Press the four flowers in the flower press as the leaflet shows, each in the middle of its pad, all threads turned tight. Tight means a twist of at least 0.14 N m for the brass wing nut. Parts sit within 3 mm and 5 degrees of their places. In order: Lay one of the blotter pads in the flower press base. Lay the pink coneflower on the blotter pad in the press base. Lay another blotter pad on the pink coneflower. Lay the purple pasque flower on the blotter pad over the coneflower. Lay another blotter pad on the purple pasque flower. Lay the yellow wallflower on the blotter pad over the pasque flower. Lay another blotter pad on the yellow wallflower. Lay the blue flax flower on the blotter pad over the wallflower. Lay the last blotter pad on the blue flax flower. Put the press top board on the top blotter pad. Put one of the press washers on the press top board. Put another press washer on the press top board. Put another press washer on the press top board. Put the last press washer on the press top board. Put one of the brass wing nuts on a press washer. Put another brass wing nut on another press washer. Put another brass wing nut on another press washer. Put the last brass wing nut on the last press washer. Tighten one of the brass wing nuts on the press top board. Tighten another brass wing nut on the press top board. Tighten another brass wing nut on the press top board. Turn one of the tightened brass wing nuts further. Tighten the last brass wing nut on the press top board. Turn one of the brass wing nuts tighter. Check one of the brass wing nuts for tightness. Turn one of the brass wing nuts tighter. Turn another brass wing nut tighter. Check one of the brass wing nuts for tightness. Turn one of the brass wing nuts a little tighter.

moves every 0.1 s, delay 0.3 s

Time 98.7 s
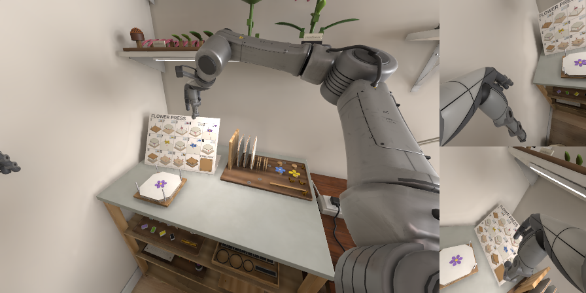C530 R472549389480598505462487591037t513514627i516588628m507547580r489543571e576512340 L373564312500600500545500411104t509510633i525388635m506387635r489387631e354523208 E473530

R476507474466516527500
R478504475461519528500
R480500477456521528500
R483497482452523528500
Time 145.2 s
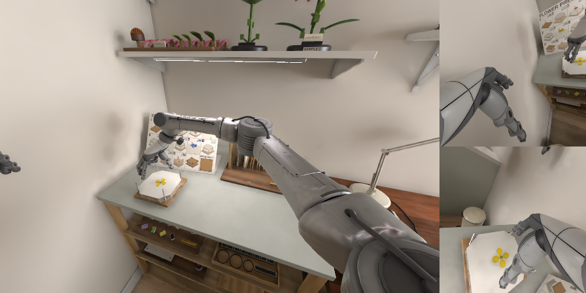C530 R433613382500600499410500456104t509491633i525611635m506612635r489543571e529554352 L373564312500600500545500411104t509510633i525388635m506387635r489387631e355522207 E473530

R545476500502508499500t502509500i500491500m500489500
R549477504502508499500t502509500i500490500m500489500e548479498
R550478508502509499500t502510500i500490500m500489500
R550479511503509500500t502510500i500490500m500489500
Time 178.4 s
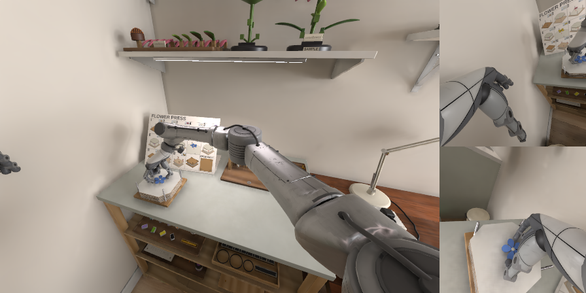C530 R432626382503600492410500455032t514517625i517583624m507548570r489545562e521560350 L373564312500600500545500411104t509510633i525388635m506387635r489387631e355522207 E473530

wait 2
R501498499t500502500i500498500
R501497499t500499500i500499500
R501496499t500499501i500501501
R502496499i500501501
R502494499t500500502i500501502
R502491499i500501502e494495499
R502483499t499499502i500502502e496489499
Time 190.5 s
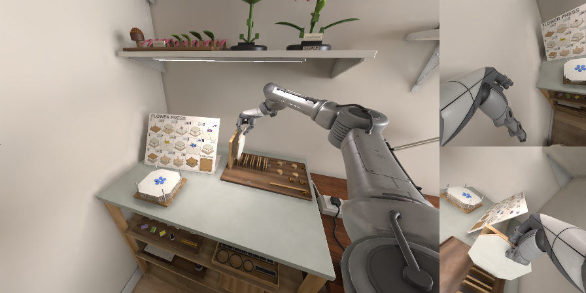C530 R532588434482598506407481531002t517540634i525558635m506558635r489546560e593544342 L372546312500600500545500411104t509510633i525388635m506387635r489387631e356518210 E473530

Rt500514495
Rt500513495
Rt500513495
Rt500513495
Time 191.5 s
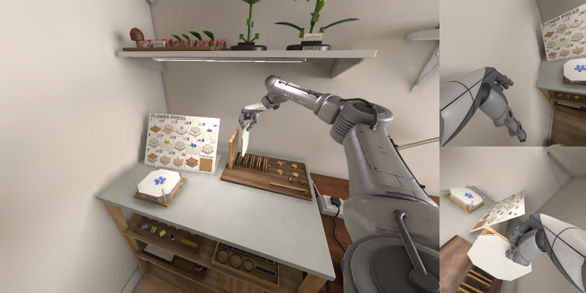C530 R535583433486599505406485532002t517540634i525558635m507558634r489547560e593541342 L372546312500600500545500411104t509510633i525388635m506387635r489387631e356518210 E473530

R490498462503496493500t500513495
R487497452504494491500t500513495e522484482
R484496447504493489500t500513495
R481496445504492488500t500514495i499495498
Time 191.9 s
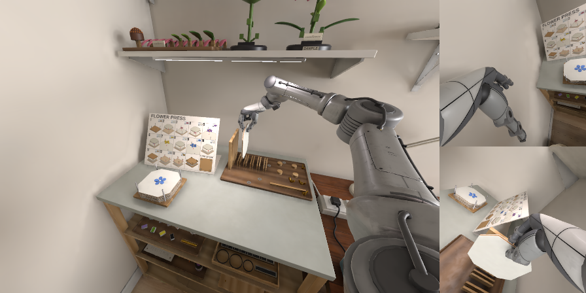C530 R534583427490599506405488529002t517540634i525558635m507558634r489547560e598539339 L372546312500600500545500411104t509510633i525388635m506387635r489387631e356518209 E473530

R479496445504491487500t499514495
R477496447503491486500t499513495
R475496448503490486500t499513495
R473495450503490485500t499513495
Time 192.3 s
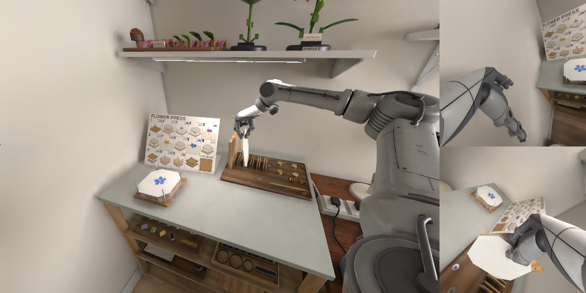C530 R528582407504599513402502520002t517540634i525558635m507558634r489547560e607532331 L372546312500600500545500411104t509510633i525388635m506387635r489387631e356518210 E473530

R470495450504489485500t499513495e479490512
R467495453504489485500t499514495e472489516
R466495456503489485500t499514495e463490521
R464496460502489485500t499513495e456489523
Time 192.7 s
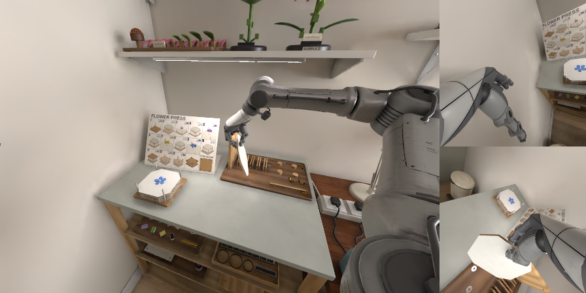C530 R518581385523595520403522507002t517540634i525558635m507558634r489547560e606529330 L372546312500600500545500411104t509510633i525388635m506387635r489387631e356518210 E473530

R462497463502488485500t499513495e448490524
R459499467503488485500t499513496e441491523
R457500471503488486500t499514496
R455502476502488486500t499514496
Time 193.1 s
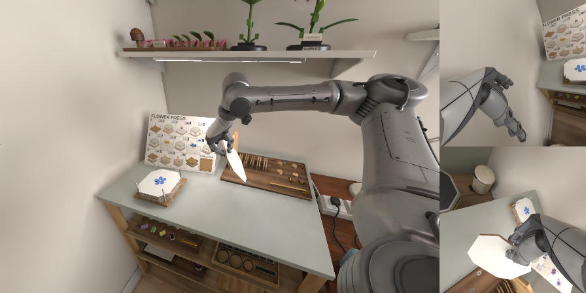C530 R505579368539587530410542493002t517540634i525558635m507558634r489547560e593524338 L372546312500600500545500411104t509510633i525388635m506387635r489387631e356518210 E473530

R455504480502487487500t499514495
R454506485502486488500t499514495
R453508490502485488500t499514495
R453511496502485488500t499513495e433504499
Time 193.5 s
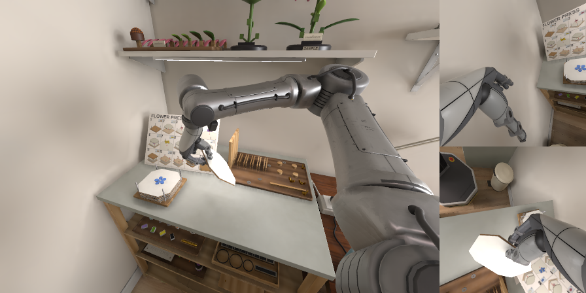C530 R487578356550576542423561481002t517540634i525558635m507558634r489547560e567520346 L372546312500600500545500411104t509510633i525388635m506387635r489387631e356518210 E473530

R454514500502485489500t499513495e438506495
R456516504503484491500t498513495
R458517507503483492500t498514495
R459519511503482492500t498514495
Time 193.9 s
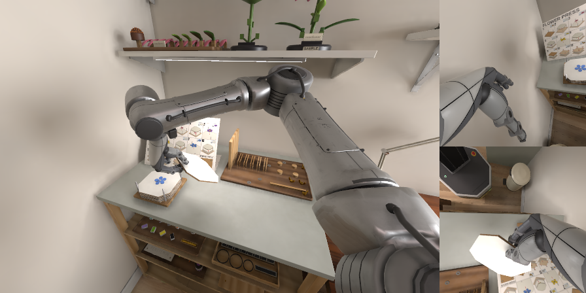C530 R467582352553565554442575468002t517540634i525558635m507558634r489547560e539520348 L372546312500600500545500411104t509510633i525388635m506387635r489387631e356518210 E473530

R461520513503482493500t498514495
R465519514503483494500t498514495
R469518514503484495500t498514495
R475516513503486497500t498514495m500497499
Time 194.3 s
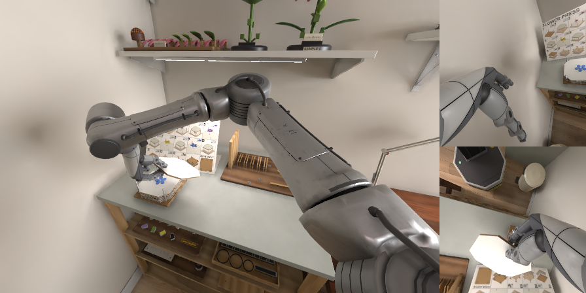C530 R448589356547556568462583459002t517540634i525558635m507558634r489547560e517526344 L372546312500600500545500411104t509510633i525388635m506387635r489387631e356518210 E473530

R480514512503488498500t498514495
R485511511503490498500t498514495
R489508509503492499500t498514495
R493506506502495500500t498514495
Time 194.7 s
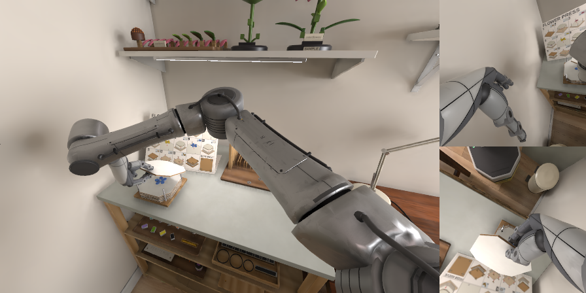C530 R434597362535550579478587455002t517540634i525558635m507558634r489547560e504533340 L372546312500600500545500411104t509510633i525388635m506387635r489387631e357518210 E473530

R497503504501497500500t498514495
R499501501t498514495
R501500500500499500500t498514495
Rt498514495
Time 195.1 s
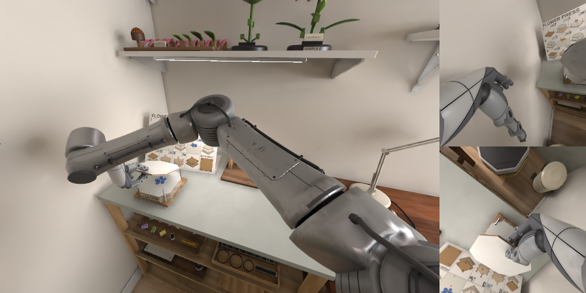C530 R427601366527546584486589456002t517540634i525558635m507558635r489547560e499537338 L372546312500600500545500411104t509510633i525388635m506387635r489387631e357518210 E473530

Rt498514495
Rt498514495
Rt498514495
Rt498514495
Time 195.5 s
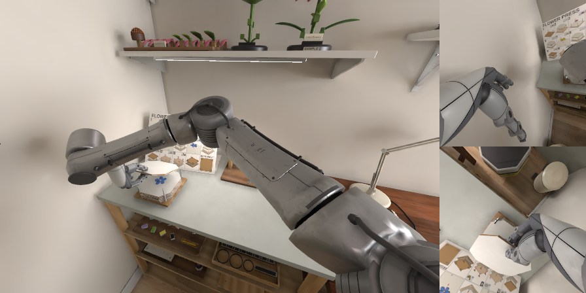C530 R427601366526546585487589456002t517540634i525558635m507558635r489547560e499537338 L372546312500600500545500411104t509510633i525388635m506387635r489387631e357518210 E473530

Rt498514495
Rt498514495
Rt498514495
Rt497514495
R503499500t497514495
Rt497514495
Rt497514495
Rt497514495
Rt497514495
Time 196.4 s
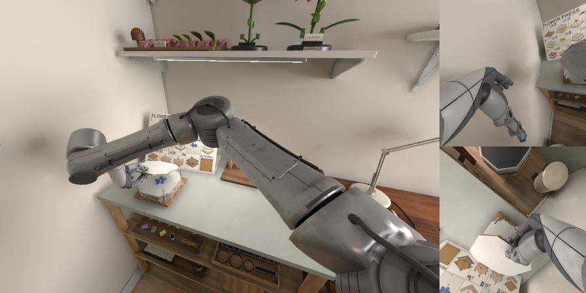C530 R427601366526546585487589456002t517540634i525558635m507558635r489547560e499537338 L372546312500600500545500411104t509510633i525388635m506387635r489387631e357518210 E473530

R502500499t497514495
R503501500501499500500t497514495
R503504500t497514495
R503508500501498500500t497514495i499496499
R503512500t497514495e498506500
R503515500501499500500t497514495
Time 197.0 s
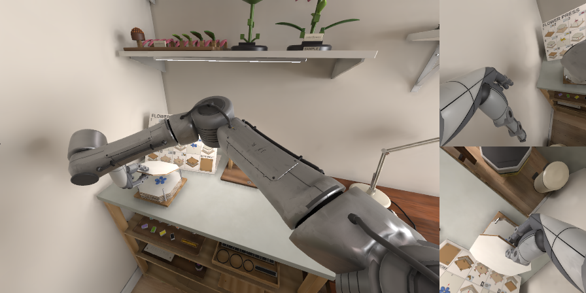C530 R427602367526545585487589457002t517540634i525558635m507558635r489547560e499537338 L372546312500600500545500411104t509510633i525388635m506387635r489387631e357518210 E473530

R502517499502500499500t497514495i499494498m500496499
R501518498504500499500t497514495
R501518498506500499500t497514495
R501518498506499499500t497514495i499495498
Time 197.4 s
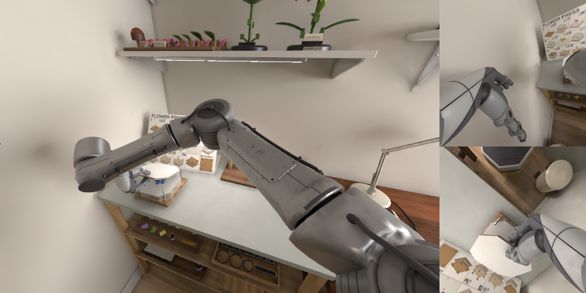C530 R428608367524544586488590458002t517540634i525558635m507558635r489547560e499539339 L372546312500600500545500411104t509510633i525388635m506387635r489387631e357518210 E473530

R501516498506499498500t497514495
R501514498507500498500t497514495m499496498
R502511498506500499500t497514495
R502507498504500499500t497514495
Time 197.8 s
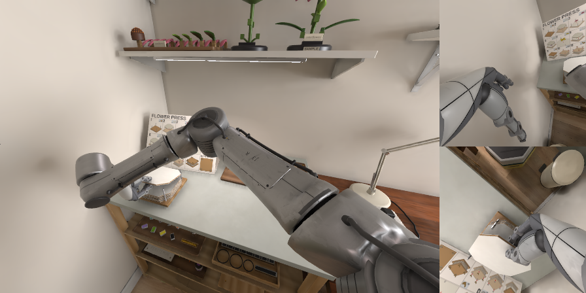C530 R428615366525537590490593465002t517540634i526558635m507558635r489547560e497544338 L372546312500600500545500411104t509510633i525388635m506387635r489387631e357518210 E473530

R502504499t497514495
R501501500501500500500t497514495
Rt497514495
Rt497514495
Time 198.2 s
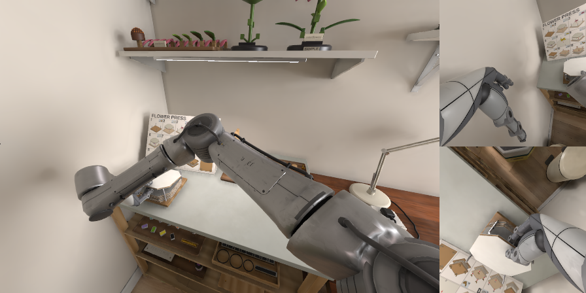C530 R428620366526529592492596472001t517540634i526558635m506558635r489547560e494548336 L372546312500600500545500411104t509510633i525388635m506387635r489387631e357518210 E473530

Rt497514495
Rt498508497i499497499m500498499
R502499499499500500500t500501500i500499500m500499500
R502499500496500501500t500499500i500501500m500501500
R502499500491500503500
R502499500487500504500t500500499i500502500m500502500
R502499499486500505500t500499500
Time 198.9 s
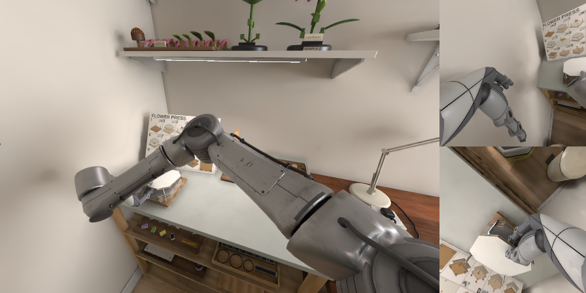C530 R428620366526529592492596472003t517539634i526558635m507558635r489547560e494548336 L372546312500600500545500411104t509510633i525388635m506387635r489387631e357518210 E473530

R500499495488500504500t499496500i500505500m500505500
R498499490493500502500i500506500m500506500r500498505
R497497486497500501500e493497496
R497493484r500499506
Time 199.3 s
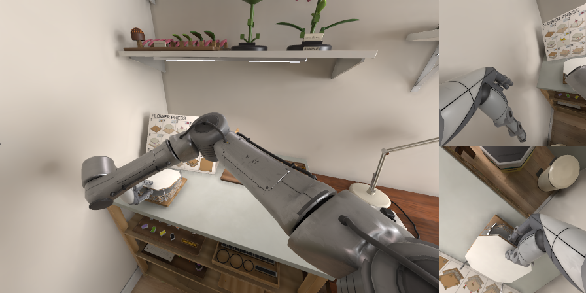C530 R428621366524545586488589457006t516538634i526560635m507560635r489547560e498548339 L372546312500600500545500411104t509510633i525388635m506387635r489387631e357518210 E473530

R497486485i500501500r500499506
R498476488r500499505
R499471491r500499504
R500475493
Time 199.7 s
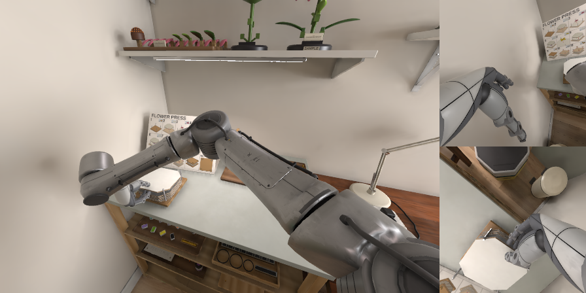C530 R426620361523551583486586451016t516534634i526566635m507566635r489545565e498546339 L372546312500600500545500411104t509510633i525388635m506387635r489387631e357518210 E473530

R500483496
R501492498
hold
hold
